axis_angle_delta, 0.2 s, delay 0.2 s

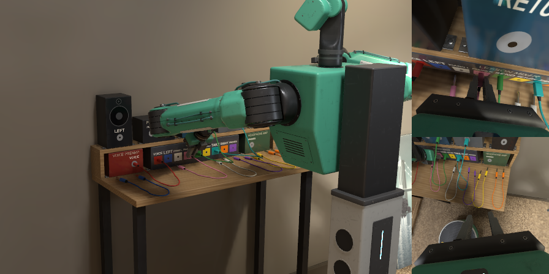R 431 -332 283, 44 16 -88, 34 -94 0, 37. L 763 43 49, 61 0 -79, 0 -100 -1, 12. Base. Camera -1108 1250 632, 80 -55 -22, -56 -83 1

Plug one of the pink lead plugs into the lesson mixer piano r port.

right position: 0.3 0.0 -0.1; rotation: -0.11 0.99 0.08 0.1
left position: 0.2 -0.1 0.0; rotation: -0.22 -0.97 -0.13 1.5; gripper: 0.0
base: 0.0 0.0 0.0
